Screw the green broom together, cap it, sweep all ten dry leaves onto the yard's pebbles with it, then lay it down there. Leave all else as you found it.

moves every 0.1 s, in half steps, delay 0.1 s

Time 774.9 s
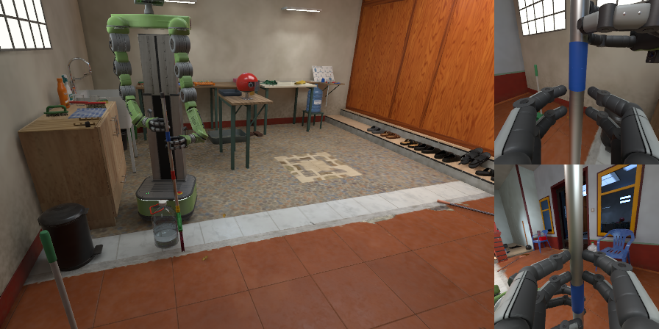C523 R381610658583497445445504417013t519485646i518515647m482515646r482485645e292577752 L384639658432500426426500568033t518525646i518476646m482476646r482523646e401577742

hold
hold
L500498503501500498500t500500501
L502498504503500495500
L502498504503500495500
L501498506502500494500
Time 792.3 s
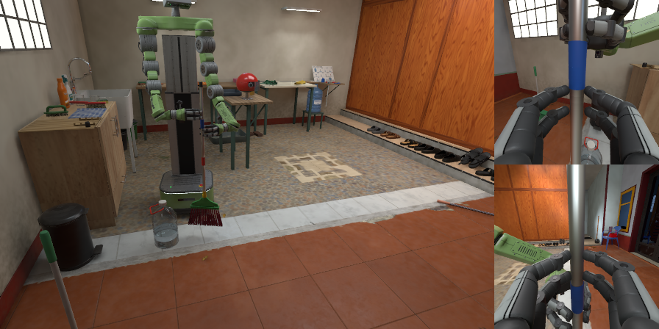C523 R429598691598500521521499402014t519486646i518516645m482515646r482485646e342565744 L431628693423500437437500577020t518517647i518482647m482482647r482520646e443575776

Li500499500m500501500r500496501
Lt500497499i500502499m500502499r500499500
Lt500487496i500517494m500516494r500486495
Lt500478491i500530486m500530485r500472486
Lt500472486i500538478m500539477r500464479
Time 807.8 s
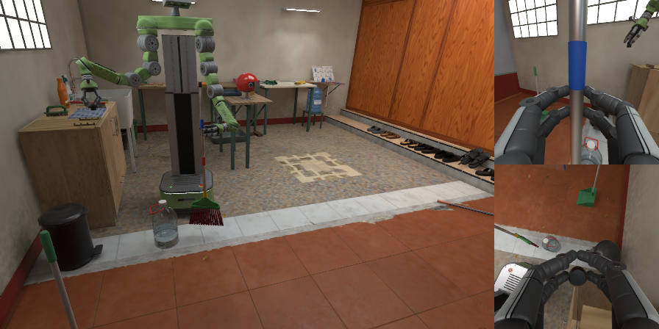C523 R270583675523589460414500449000t519494646i518507646m482522646r482481646e303554756 L431628693423500437437500577015t518515646i518484646m482485646r482515646e444574775

R616436448498488499500
R617440456501488498500
R622442464501488498500
R624444471498490499500
R627444478498490499500
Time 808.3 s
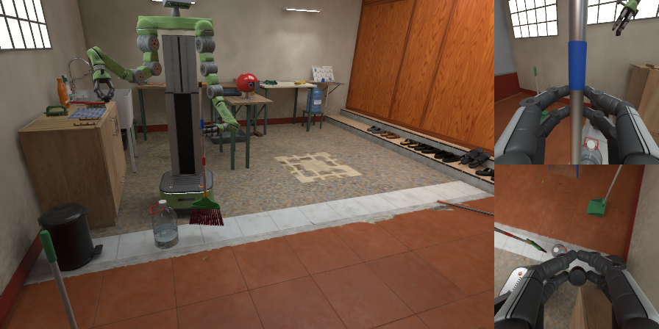C523 R300568663527589463419500441000t519494646i518507646m482522646r482481646e311547749 L431628693423500437437500577015t518515646i518484646m482485646r482515646e443575776

R628446486498488499500
R629448492500488497500e541478480
R629452502500488497500e542482483
R630452507500488500500e545480488
R630452517500488500500e547478492
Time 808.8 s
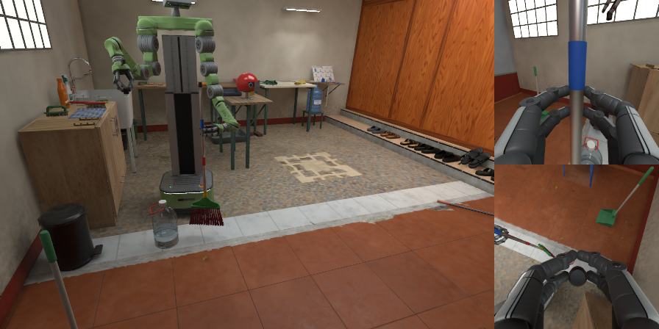C523 R334554659531588465425500434000t519494646i518507646m482522646r482481646e322541745 L431628693423500437437500577015t518515646i518484646m482485646r482515646e443575776

R629454523500488497500 Le500502500
R627456532500488497500
R627458539500488500500
R624460550500488500500
R622464556501488498500
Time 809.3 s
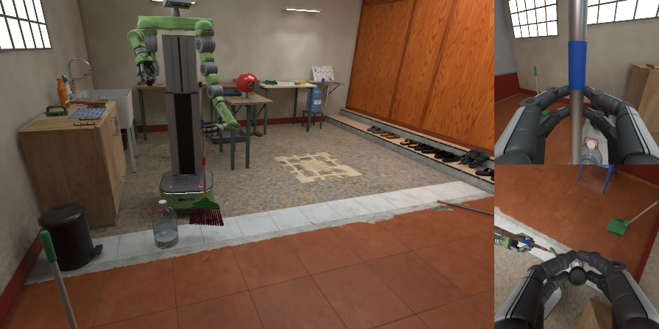C523 R368543665534589468432499427000t519494646i518507646m482522646r482481646e335535744 L431628693423500437437500577015t518515646i518484646m482485646r482515646e443575776

R618466565500488497500e548486512
R615466570500488497500e549492511
R609468578501488498500e547490517
R604470585501486498500e545484523
R593474584500488500500e540486524
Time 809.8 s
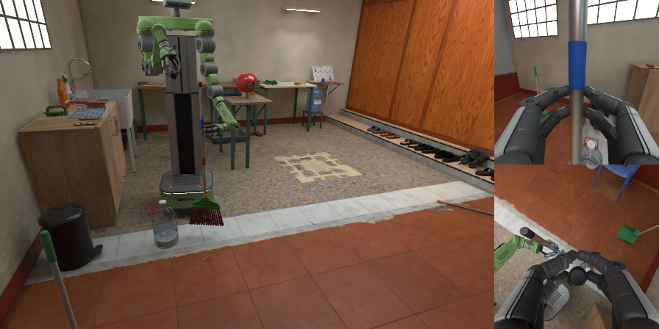C523 R399535681537589472440500420000t519494646i518507646m482522646r482481646e347531749 L431628693423500437437500577015t518515646i518484646m482485646r482515645e443575776

R578480576500490500500e539494518
R555484557501492498500e529496511
R533490536501494498500
R513494517
hold
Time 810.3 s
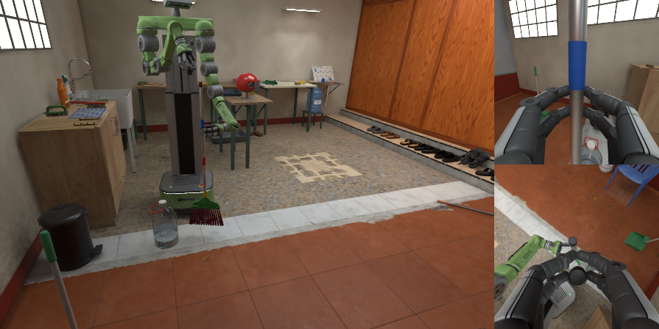C523 R417530698539589475447499415000t519494646i518507646m482522646r482481646e355529753 L431628693423500437437500577015t518515646i518484646m482485646r482515645e443575776

R498498503
hold
R498498503
hold
hold
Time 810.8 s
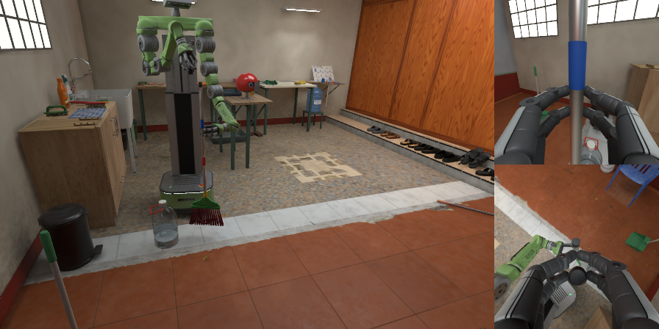C523 R418530698539589475447500415000t519494646i518507646m482522646r482481646e356529754 L431628693423500437437500577015t518515646i518484646m482485646r482515645e443575776

hold
hold
hold
hold
hold
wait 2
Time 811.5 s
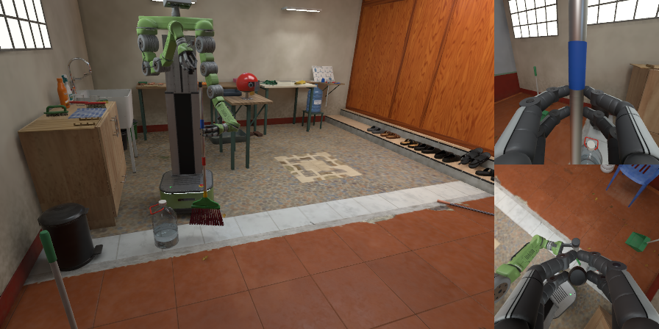C523 R418530698539589475447500415000t519494646i518507646m482522646r482481646e356529754 L431628693423500437437500577015t518515646i518484646m482485646r482515645e443575776

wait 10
Lt500476488i500537477
hold
hold
hold
hold
hold
hold
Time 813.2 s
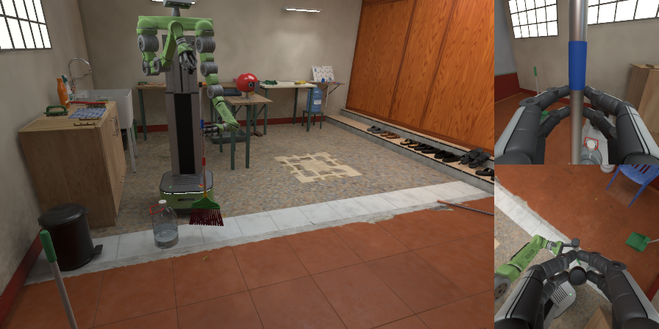C523 R418530698539589475447500415000t519494646i518507646m482522646r482481646e356529754 L431628693423500437437500577015t518515646i518485646m482485646r482515646e443575776

hold
hold
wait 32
R499498502
R508502496
R520506490
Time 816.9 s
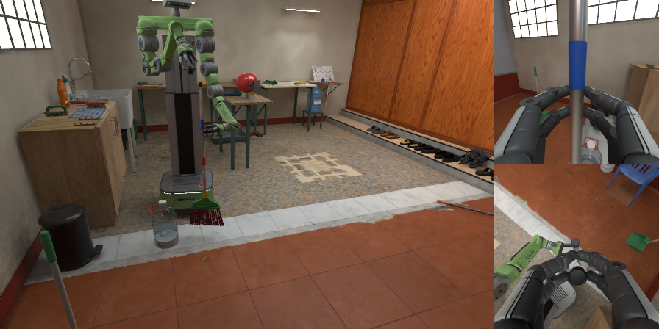C523 R418530698539589475447500415000t519494646i518507646m482522646r482481646e356529753 L431628693423500437437500577015t518515646i518485646m482485646r482515646e443575776

R540512479
R555518471
R558522470
R549522473
R530522485
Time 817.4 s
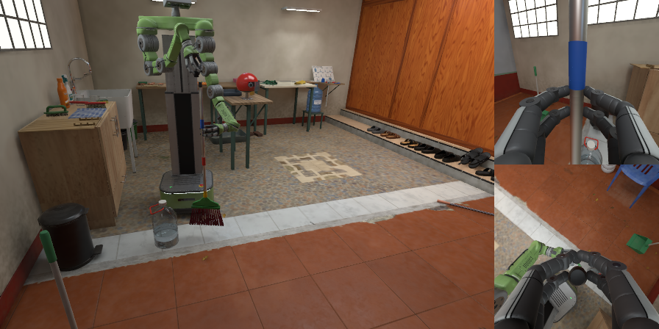C523 R429534692539589476447500415000t519494646i518507646m482522646r482481646e363529748 L431628693423500437437500577015t518515646i518485646m482485646r482515646e443575776

R513522495
R502522501
R496522502
R496522502
R497520500
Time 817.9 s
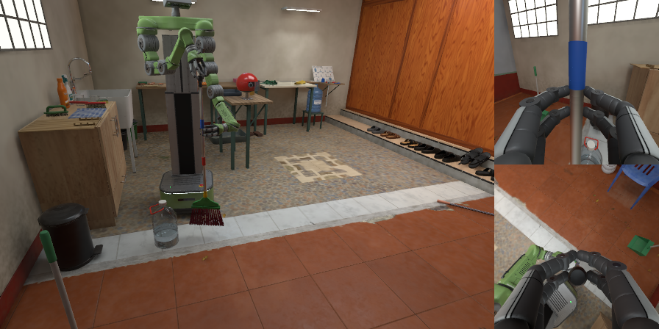C523 R434540690539589475447500415000t519494646i518507646m482522646r482481646e365532747 L431628693423500437437500577015t518515646i518485646m482485646r482515646e443575776

R499520502
R498518503
R498512503
R496508502
hold
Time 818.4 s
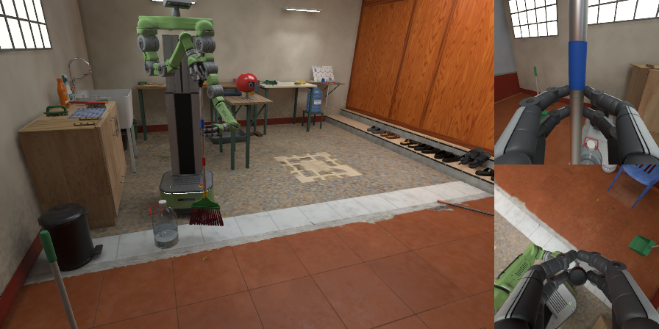C523 R434545690539589475447500415000t519494646i518507646m482522646r482481646e364536748 L431628693423500437437500577015t518515646i518485646m482485646r482515646e443575776

hold
hold
hold
hold
hold
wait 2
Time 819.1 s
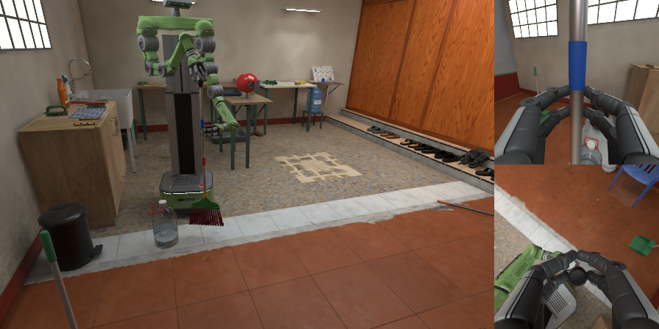C523 R434546690539589475447500415000t519494646i518507646m482522646r482481646e364536748 L431628693423500437437500577015t518515646i518485646m482485646r482515646e443575776

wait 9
Rt500497500i500502499m500497499r500502499
Rt500487501i500511501m500501500r500497500
Rt500482500i500517500m500503500r500494500
Rt500485500i500515501m500504500 Li499537477m499537477r499465478
Rm500503500
Rm500501500
